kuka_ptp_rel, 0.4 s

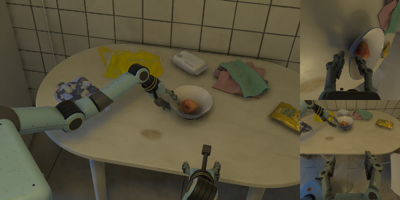R joints 39 14 110 51 -93 157, 599 -162 210, 55 62 -56, 74 -67 -1, 79. L joints 62 6 47 22 -70 60, 790 245 65, 56 -26 -79, 72 -33 61, 33. Torso joints 321. Camera 15 -733 1234, 41 61 -68, 83 -55 1

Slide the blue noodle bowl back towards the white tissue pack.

R: PTP_REL {A1 0.00, A2 -0.06, A3 0.05, A4 -0.04, A5 -0.05, A6 0.00}
L: PTP_REL {A1 -1.82, A2 0.69, A3 6.08, A4 0.22, A5 -4.08, A6 1.42}
L: GRIP(36.0)
